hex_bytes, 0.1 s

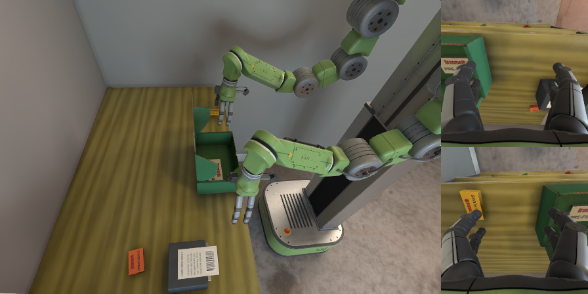R 49 645 753, -13 99 -2, 11 -1 -99, 112, tips 18 -64 147, 18 64 147, -18 64 147, -18 -65 147. L 94 642 332, -14 99 -2, 11 0 -99, 126, tips 19 74 147, 18 -74 147, -18 -74 147, -18 74 147. Base. Camera 1546, 5 76 65, 100 -7 0

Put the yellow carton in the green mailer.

7EE6E48547EE84482544E80080C8018007E98018007F1801800812802800800800800800800000800800800800800800800800800800800800800800800
